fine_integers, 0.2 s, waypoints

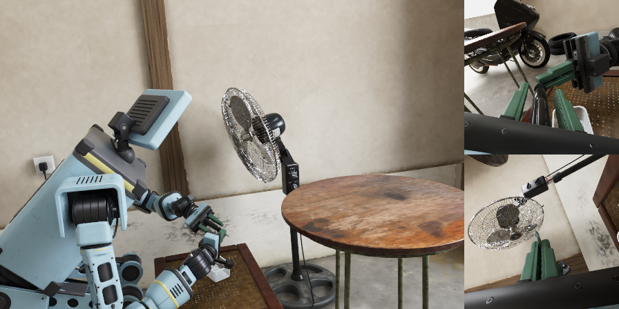R 546 -23 541, 57 82 9, -10 18 -98, 3. L 528 18 549, 50 -84 -20, -79 -36 -49, 40. Camera 333 -1392 1176, 19 95 -24, 97 -21 -8
54629,-2251,54070,-13743,5788,-3396,329,52805,1766,54905,15746,-15501,17530,4041

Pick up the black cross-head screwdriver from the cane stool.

54630,-2247,54080,-13744,5790,-3394,0,52913,1529,54916,15747,-15499,17531,4041
